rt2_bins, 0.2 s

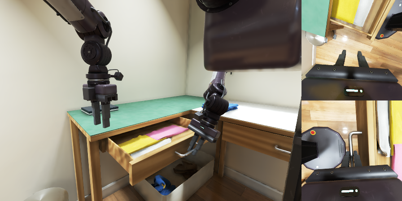R 220 -14 731, 23 35 -91, 97 1 25, 12. L 352 303 887, 0 -1 -100, -97 -26 0, 36. Base. Camera -73 452 1031, 76 -63 -17, -64 -77 0

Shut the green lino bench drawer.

0 145 128 128 128 128 127 234 128 128 128 128 128 128 171 128 128 128
